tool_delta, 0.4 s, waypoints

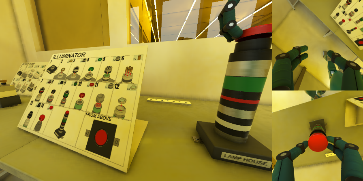R 240 -80 203, 1 100 0, -89 1 45, 47, tips 0 -32 145, 12 32 146, -12 32 147. L -403 -109 4, -10 97 22, 92 0 40, 52, tips 0 35 145, 12 -34 146, -12 -34 146. Base. Camera 198, 0 22 98, 100 0 0

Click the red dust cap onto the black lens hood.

R500500509500500500485t500509498i500492499m500492499 L500500500500500500501t500500500i500500500m500500500 B500500500
